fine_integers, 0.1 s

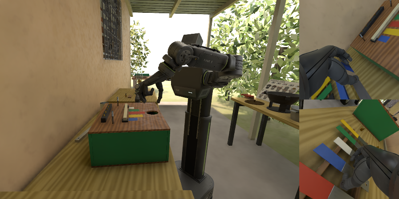R 97 -597 858, -1 0 -100, 63 78 -1, 24, tips 13 14 91, 13 65 92, 5 37 62, -8 34 56, -18 33 50. L 656 225 1174, 0 0 -100, -65 76 0, 41, tips 13 -12 104, 20 -66 105, 6 -65 105, -8 -34 55, -18 -32 50. Base. Camera 1019 630 1318, -64 -73 -25, -76 65 2
9697,-59703,85759,-10499,-29551,70,2444,1309,1372,9088,1348,6492,9153,503,3660,6226,-831,3391,5559,-1780,3287,5025,65571,22452,117416,10906,-29421,27,4076,1290,-1240,10412,2022,-6603,10498,565,-6548,10488,-817,-3423,5543,-1782,-3239,5009,0,0,0

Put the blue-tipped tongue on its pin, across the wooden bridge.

9710,-59669,85328,-10510,-29586,52,2463,1348,1410,9072,1348,6506,9158,504,3662,6259,-812,3392,5572,-1712,3246,5032,65563,22445,117420,10905,-29421,31,4085,1296,-1198,10459,2024,-6595,10500,486,-6564,10551,-819,-3426,5544,-1765,-3230,5006,-3,-9,1
